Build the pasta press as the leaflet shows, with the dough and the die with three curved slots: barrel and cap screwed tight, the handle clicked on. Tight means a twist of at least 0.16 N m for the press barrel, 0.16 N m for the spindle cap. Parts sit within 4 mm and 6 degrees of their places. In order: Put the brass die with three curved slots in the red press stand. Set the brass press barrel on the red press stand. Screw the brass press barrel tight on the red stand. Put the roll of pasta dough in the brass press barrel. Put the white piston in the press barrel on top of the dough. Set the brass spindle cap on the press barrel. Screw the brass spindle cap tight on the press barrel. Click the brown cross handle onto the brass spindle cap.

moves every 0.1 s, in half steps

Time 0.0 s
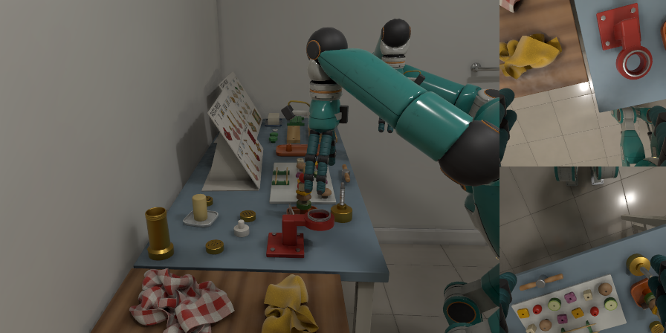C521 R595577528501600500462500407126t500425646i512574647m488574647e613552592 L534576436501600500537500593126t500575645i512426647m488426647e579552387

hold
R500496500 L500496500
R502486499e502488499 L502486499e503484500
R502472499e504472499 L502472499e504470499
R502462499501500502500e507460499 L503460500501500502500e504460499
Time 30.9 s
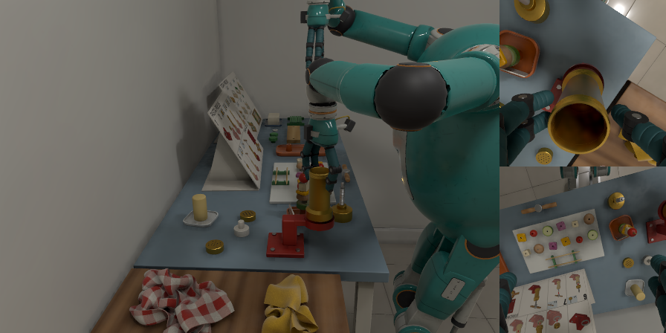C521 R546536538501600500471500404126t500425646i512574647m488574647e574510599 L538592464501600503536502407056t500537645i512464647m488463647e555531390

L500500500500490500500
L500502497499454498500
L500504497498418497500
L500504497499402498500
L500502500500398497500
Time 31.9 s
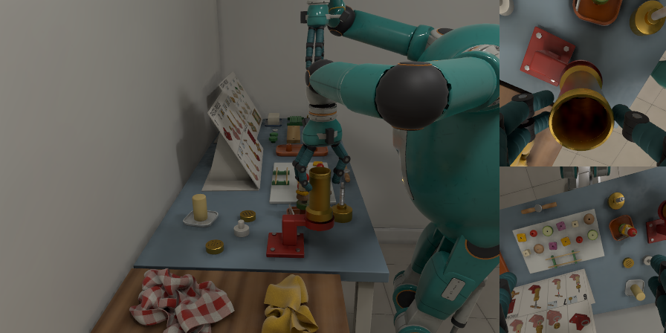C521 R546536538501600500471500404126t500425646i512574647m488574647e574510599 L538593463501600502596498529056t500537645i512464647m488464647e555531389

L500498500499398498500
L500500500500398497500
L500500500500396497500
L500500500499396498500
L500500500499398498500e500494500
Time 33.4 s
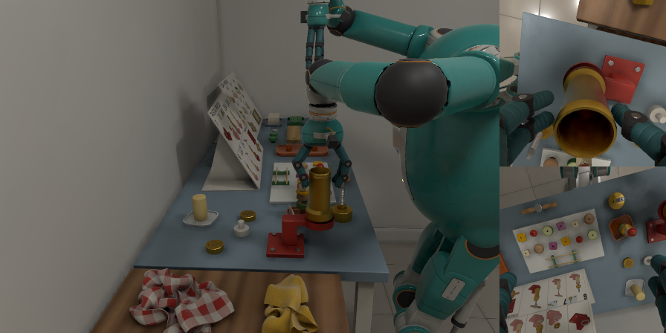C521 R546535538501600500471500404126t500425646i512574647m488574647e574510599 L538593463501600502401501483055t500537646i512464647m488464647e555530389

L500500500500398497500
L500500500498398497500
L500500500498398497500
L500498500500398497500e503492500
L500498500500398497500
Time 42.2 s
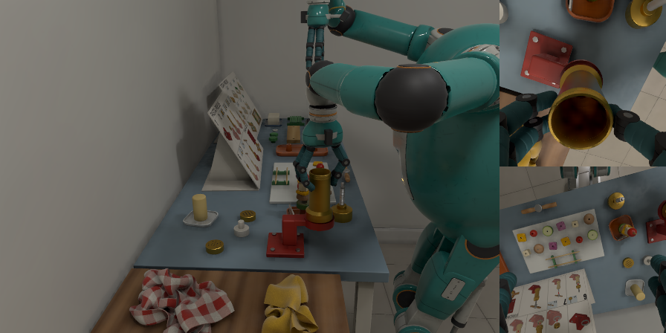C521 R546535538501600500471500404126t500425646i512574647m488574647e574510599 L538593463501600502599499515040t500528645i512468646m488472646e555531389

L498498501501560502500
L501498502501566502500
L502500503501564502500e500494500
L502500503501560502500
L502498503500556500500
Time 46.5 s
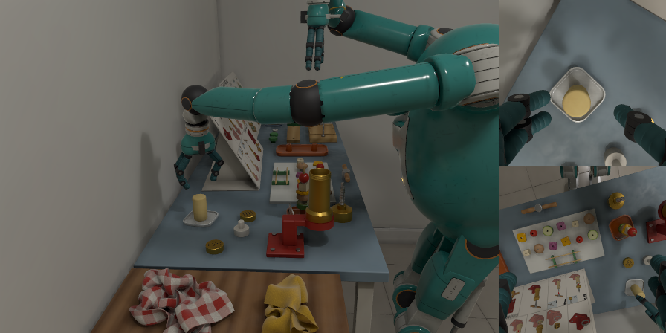C521 R546535538501600500471500404126t500425646i512574647m488574647e574510599 L462607506493598520592499538061t500539645i512461647m488461646e529546455

hold
L496514495t500496500i500504500m500504500
L495528491t500495500i500505500m500505500
L495544491498500501500i500505500m500505500
L496550495i500502500m500502500
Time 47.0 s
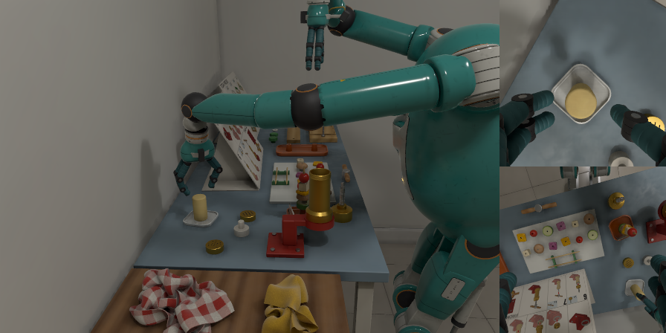C521 R546536538501600500471500404126t500425646i512574647m488574647e574510599 L461613504492598519592500538053t500535645i512465647m488465646e530549456

L500544500t500491499i500507499m500507499
L500530500t500497500i500503500m500502500
L500516500t500492499i500507499m500506499
Lt500504501i500499501m500498501
hold
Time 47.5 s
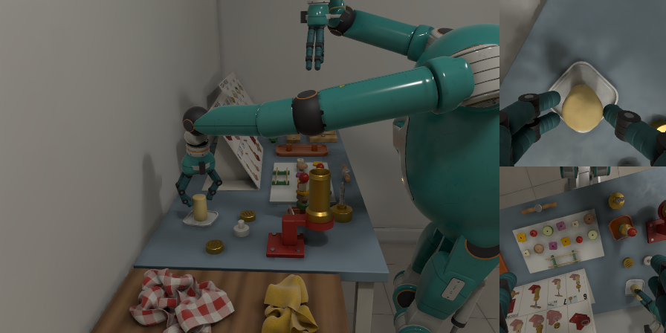C521 R546535538501600500471500404126t500425646i512574647m488574647e574510599 L461620504492598519592500538041t500529645i512471646m488470646e531552458

hold
Lt500495500i500506500m500505500
Lt500495500
Lt500495500m500506500
Lt500495500i500506500m500505500
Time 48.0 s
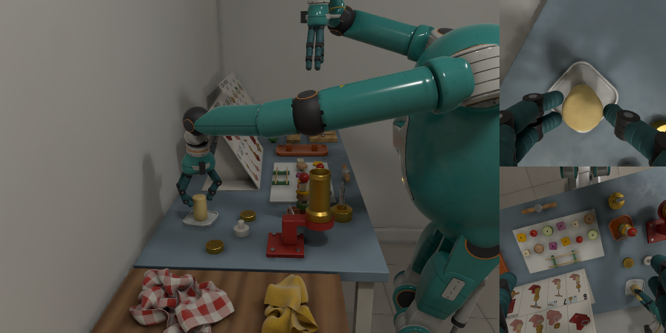C521 R546535538501600500471500404126t500425646i512574647m488574647e574510599 L461620504492598519592500538038t500528646i512474647m488473647e531552458

Lt500495500i500506500m500505500
Lt500498500i500501500m500506500
Lt500500499i500501499m500505500
L500502500t500498499i500504499m500501500
Lt500493499i500506499m500502499
Lt500490498i500507498m500504498
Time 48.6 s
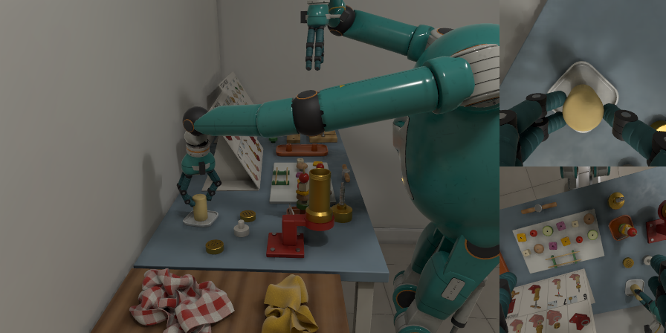C521 R546535538501600500471500404126t500425646i512574647m488574647e574510599 L461620504492598519592500538032t500526646i512476647m488477647e531552458

L500490500i500507498
L500472500t500492498
L506446498m500505499
L518422491
L534416481
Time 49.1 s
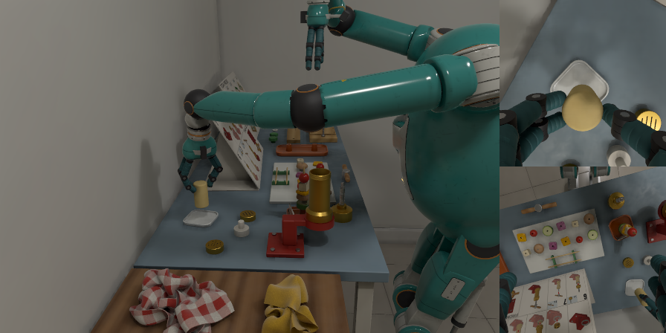C521 R546535538501600500471500404126t500425646i512574647m488574647e574510599 L462609503492598519592500538031t500526646i512476647m488477647e529548451

L553424471
L568432464
L573432460
L573434460
L573434460
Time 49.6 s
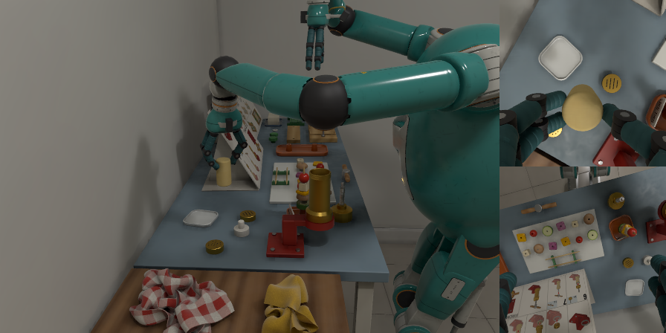C521 R546535538501600500471500404126t500425646i512574647m488574647e574510599 L480590494491598519592501538031t500526646i512476647m488477647e532540425

L574434462
L576434461
L578438460
L581444457
L584452455
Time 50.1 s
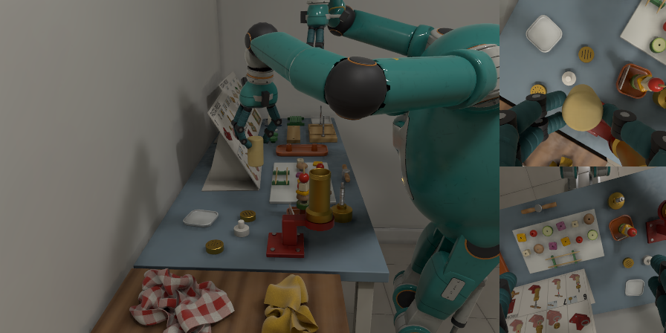C521 R546536538501600500471500404126t500425646i512574647m488574647e574510599 L504571482491598519592501538031t500526646i512476647m488477647e540531407

L587462452
L590472452
L591482451
L588490454
L579498458
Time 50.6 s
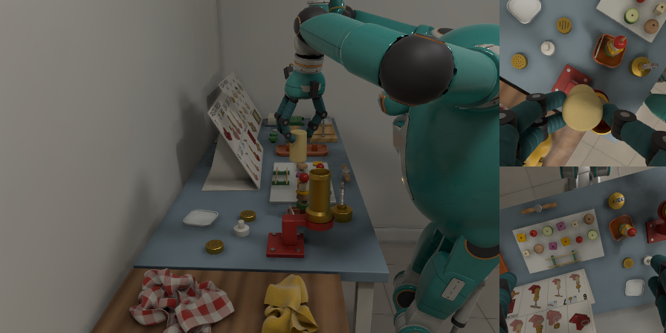C521 R546535538501600500471500404126t500425646i512574647m488574647e574510599 L528566469491598519592501538031t500526646i512476647m488477647e556522390

L565502467
L549504475
L530502484
L512500493
hold
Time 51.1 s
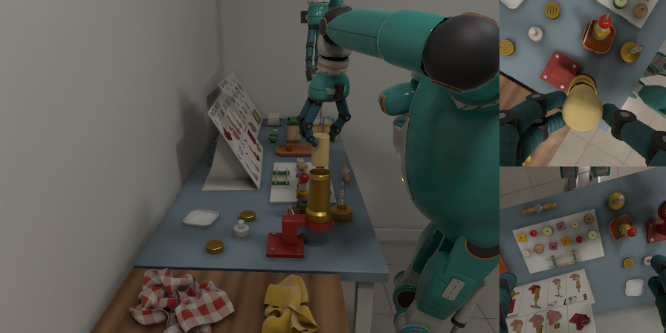C521 R546536538501600500471500404126t500425646i512574647m488574647e574510599 L537567464492598519592500538031t500526646i512476647m488477647e567516383

hold
L500500500
hold
L502506499
L502514499
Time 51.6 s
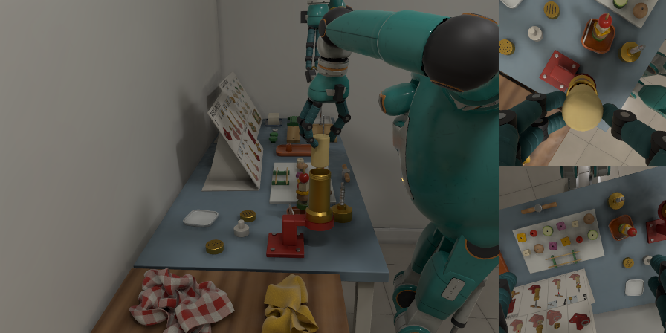C521 R546535538501600500471500404126t500425646i512574647m488574647e574510599 L538568464492598519592500538031t500526646i512476647m488477647e568516383

L502518499
L502516499
L500518500
L500522500
L500528500
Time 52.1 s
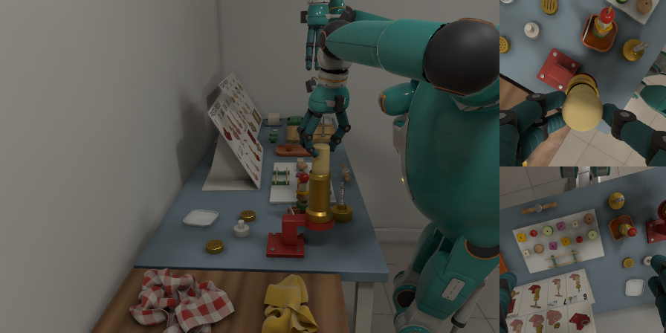C521 R546535538501600500471500404126t500425646i512574647m488574647e574510599 L538573463492598519592500538031t500526646i512476647m488477647e568518382

L501532502
L501536502
L500536500
L500530500
L500522500
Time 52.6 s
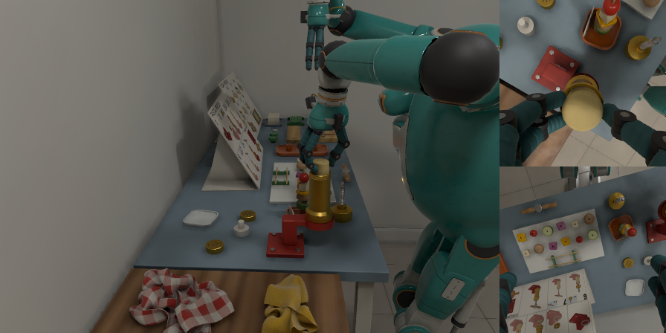C521 R546536538501600500471500404126t500425646i512574647m488574647e574510599 L538582464492598519592500538031t500526646i512476647m488477647e567521382

L500512500
hold
hold
Lt500496499i500504499m500503499
L500500500t500499500i500501500m500501500
Lt500501500i500499500m500499500
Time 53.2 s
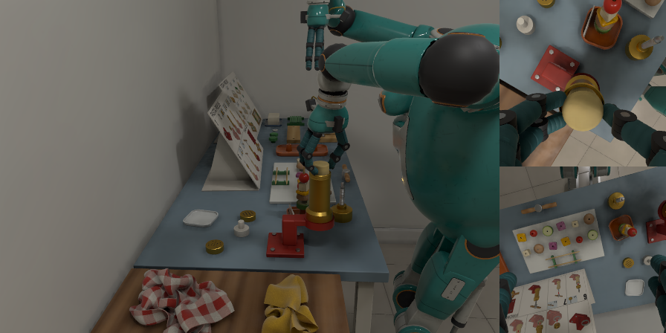C521 R546536538501600500471500404126t500425646i512574647m488574647e574510599 L538583463492598519592500538032t500527646i512476647m488478646e566522382

Lt500502500i500497500m500497500
Lt500503500i500496500m500496500
Lt500507499i500493499m500492500
L500498500i500493499m500492500
L500496500
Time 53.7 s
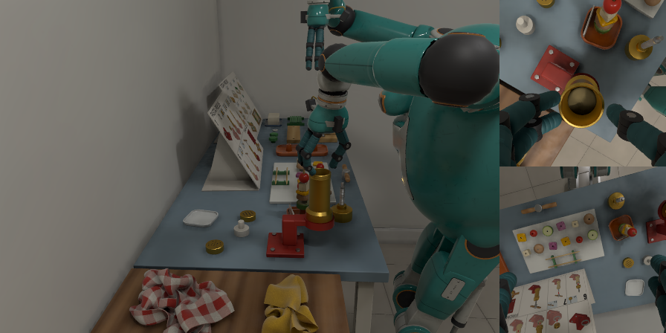C521 R546535538501600500471500404126t500425646i512574647m488574647e574510599 L538583463492598519592500538044t500532646i512471647m488472646e567522382

L500482500t500501500
L494468502498500501500i500499500
L468476515497500500500
L438496528496500498500e437536539
L420522535492500496500e424548552
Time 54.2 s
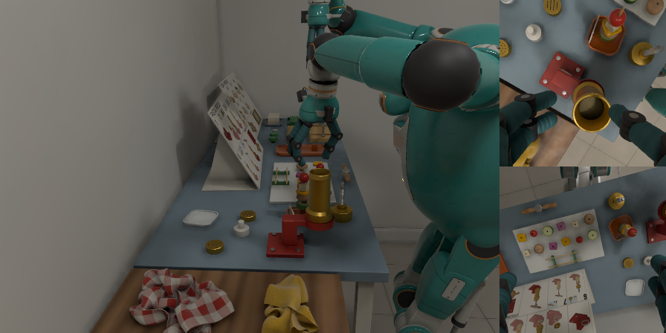C521 R546535538501600500471500404126t500425646i512574647m488574647e574510599 L531579466492598517592501538050t500534645i512467646m488467646e560524386

L413538538492500496500e426552561
L413544538490500497500
L414546537490500497500
L416550535490500497500
L419558536490500497500
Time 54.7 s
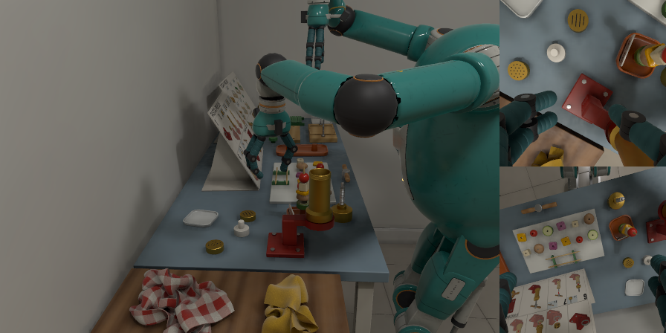C521 R546535538500600500471500404126t500425646i512574647m488574647e574510599 L507591476497600508592500538050t500534645i512467646m488467646e542538405

L425566534492500499500
L433570527492500499500
L448570521493500501500
L464568516496500501500
L479556509497500500500
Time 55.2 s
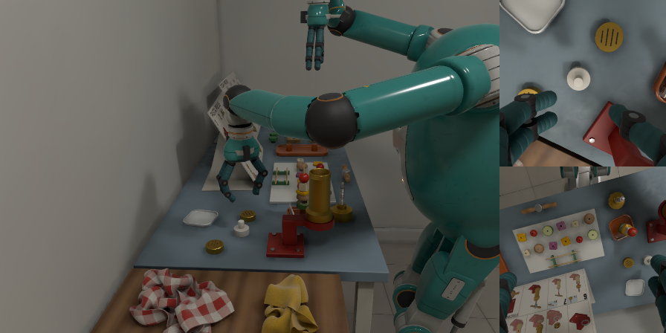C521 R546535538501600500471500404126t500425646i512574647m488574647e574510599 L491609483500600501593500538050t500534645i512467646m488467646e534548421

L488540504
L496522501
L500508500498500501500
hold
hold
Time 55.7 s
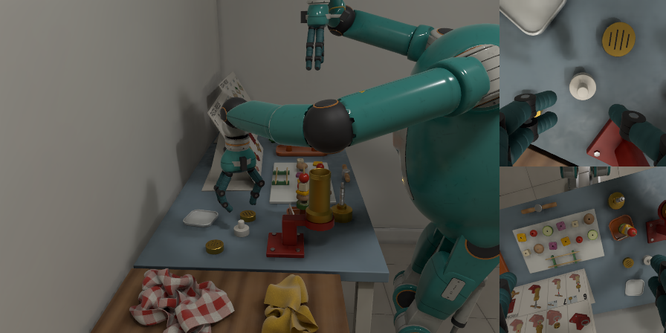C521 R546535538501600500471500404126t500425646i512574647m488574647e574510599 L490615484500600500593500538050t500534645i512467646m488467646e534550424

L500516500t500492500i500508500m500508500
L500532500t500498500i500501500m500501500
L503546500t500495499i500504499m500504499
L503550500t500495500i500505500m500505500
L502546499i500504500m500504500
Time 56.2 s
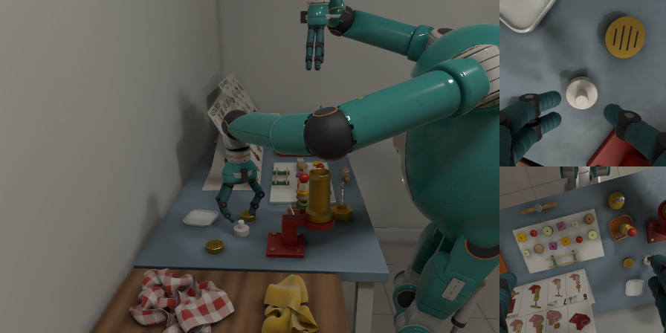C521 R546536538501600500471500404126t500425646i512574647m488574647e574510599 L490622484500600500593500538041t500529645i512471646m488471646e535554425

L500532500t500496501i500504501m500504501
L498516501t500497500i500504500m500504500
Li500501500m500501500
Lt500494498i500504499m500504499
Lt500498500i500501500m500501500
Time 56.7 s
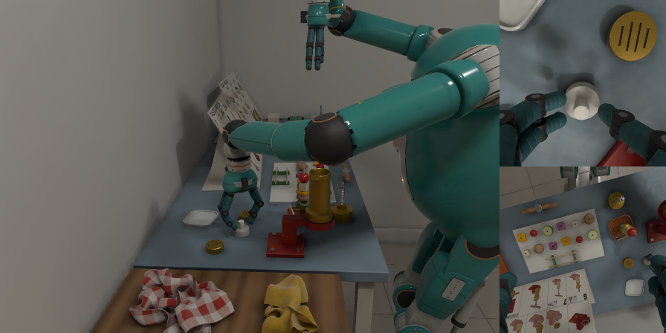C521 R546535538501600500471500404126t500425646i512574647m488574647e574510599 L490628484500600500593500538030t500524645i512476646m488477646e535557425

Lt500498500i500503500m500503500
Lt500497501i500504501m500504501
Lt500496500m500504500
L502500499502500499500t500496500i500505500m500505500
Lt500495500i500506500m500505500
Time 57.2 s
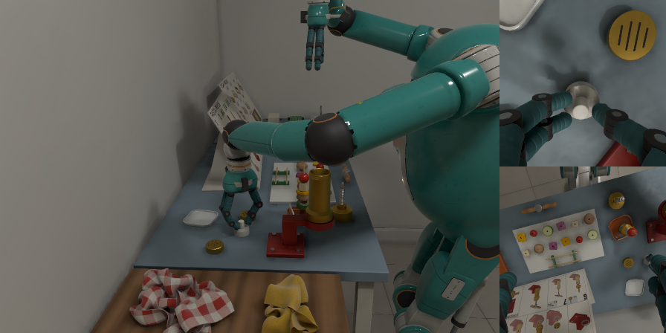C521 R546535538501600500471500404126t500425646i512574647m488574647e574510599 L490628484500600500593500538018t500518645i512482647m488482647e535557425

L500500500i500506500m500505500
Lt500496500i500505500m500505500
Lt500495500i500506500m500505500
Lt500501500i500501500m500505500
Lt500501500m500505500
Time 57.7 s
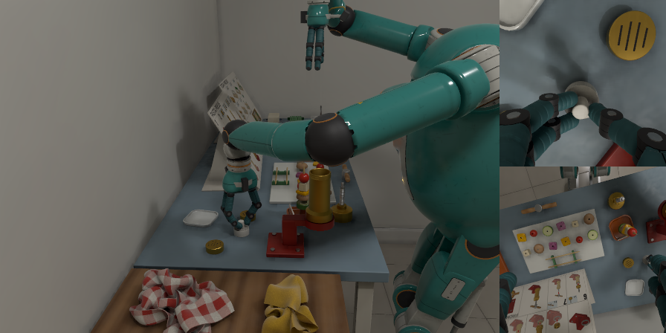C521 R546535538501600500471500404126t500425646i512574647m488574647e574510599 L490628484500600500593500538008t500514646i512487648m488490647e535557425

Lm500506500
Lt500499500i500502499m500503500
Lt500495498i500505498m500502498
Lt500492497i500507497m500504497
L500498500t500493497i500506498
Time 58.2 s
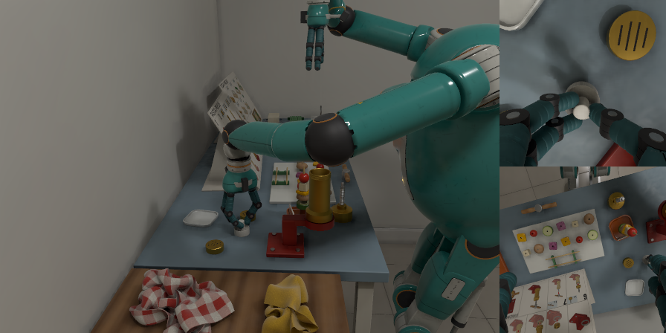C521 R546536538501600500471500404126t500425646i512574647m488574647e574510599 L490628484500600500593500538005t500513645i512488647m488493646e535557425

L500482500
L500460500500498500500m500503499
L506436498500490500500
L513416495500482500500i500506498
L526408487500472500500
